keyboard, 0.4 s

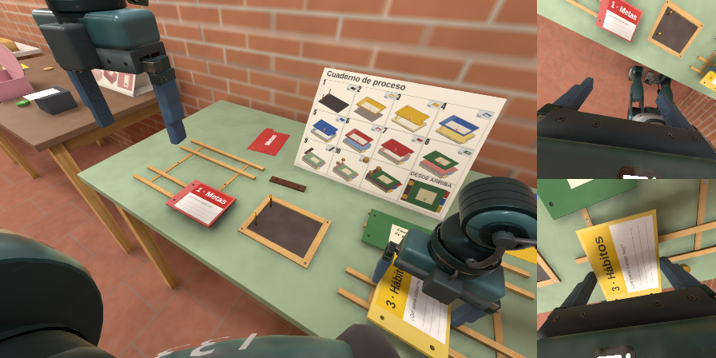R 244 399 161, 0 100 0, 83 0 -56, 109. L -169 146 273, 0 100 0, 94 0 -35, 110. Base. Head 21 41. Camera 467, 0 66 75, 100 0 0

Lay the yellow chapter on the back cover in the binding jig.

R> r17 x6
